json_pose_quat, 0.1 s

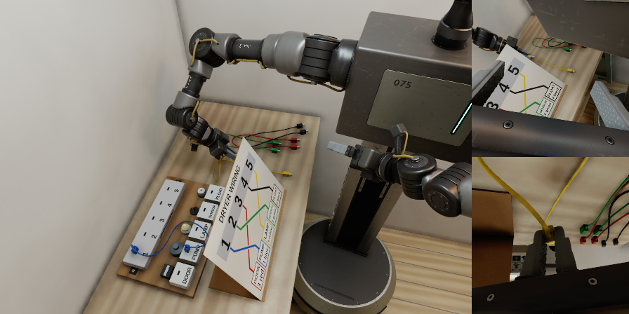R 87 -522 97, -28 54 -79, -84 -54 -7, 12. L 188 -128 387, -52 -69 -50, -40 72 -57, 110. Base. Camera 807 -136 1058, -57 -30 -77, -40 91 -6
{"right": {"position": [0.087, -0.522, 0.097], "rotation": [0.182, -0.838, 0.442, 0.264], "gripper": 0.012}, "left": {"position": [0.188, -0.128, 0.387], "rotation": [0.342, 0.088, -0.861, 0.366], "gripper": 0.110}, "base": [0.000, 0.000, 0.000]}

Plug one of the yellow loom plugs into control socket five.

{"right": {"position": [0.110, -0.561, 0.107], "rotation": [0.129, -0.896, 0.354, 0.235], "gripper": 0.000}, "left": {"position": [0.188, -0.127, 0.387]}}
